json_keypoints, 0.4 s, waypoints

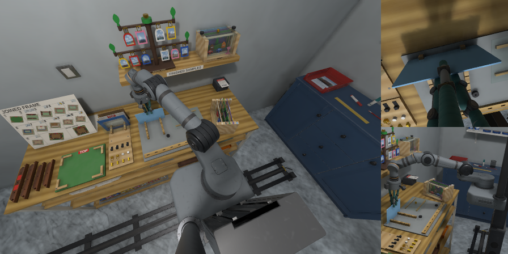R 678 232 125, 0 0 -100, 50 -87 0, 21. Camera 6 145 863, 51 -18 -84, -34 -94 0
{"arm": {"points": [677.2, 232.0, 244.5, 667.5, 249.7, 124.5, 687.8, 214.3, 124.5]}}

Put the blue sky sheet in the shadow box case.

{"arm": {"points": [677.1, 232.4, 241.7, 672.8, 241.2, 121.6, 682.7, 223.9, 121.7]}}
